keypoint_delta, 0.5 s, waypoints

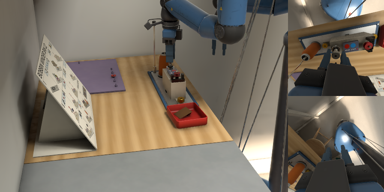R 318 568 1736, 0 100 0, 98 0 -19, 33. L 93 529 1558, 0 100 0, -21 0 -98, 34. Base. Camera 1480, -1 41 91, 100 3 0

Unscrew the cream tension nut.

L500500500504500534495500466 B500500500
